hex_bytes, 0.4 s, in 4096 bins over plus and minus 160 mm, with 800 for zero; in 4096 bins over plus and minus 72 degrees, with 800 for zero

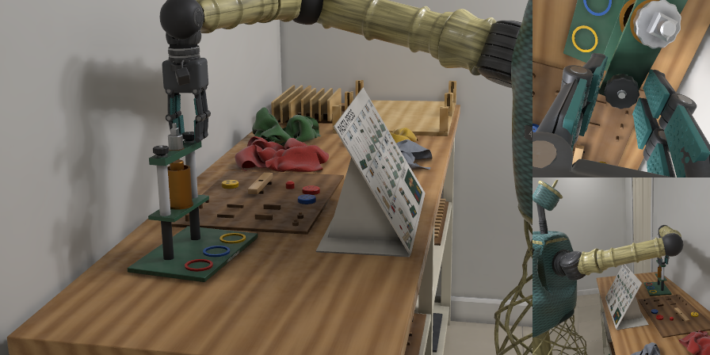R -172 396 1756, 0 100 0, -96 1 27, 38. Base. Camera 643, -1 27 96, 100 4 0

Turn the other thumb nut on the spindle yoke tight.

7FE8017FF7F6805309A8F800800800
